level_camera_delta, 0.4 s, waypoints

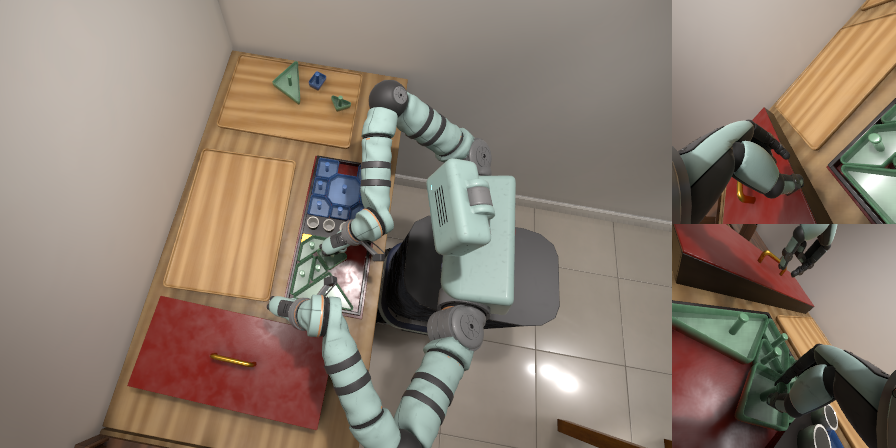R 17 928 221, -3 100 1, -97 -2 -23, 2, tips 13 28 104, 14 48 105, 5 37 55. L -95 851 68, 0 100 0, 98 0 -18, 14, tips 12 -21 105, 13 -58 105, 5 -37 62. Base. Camera 978, 3 95 31, 100 -3 0

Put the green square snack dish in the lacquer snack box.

R500507499500500500498t500502500i500499500m500500500 L500500500t500500500i500500500m500500500 B500500500
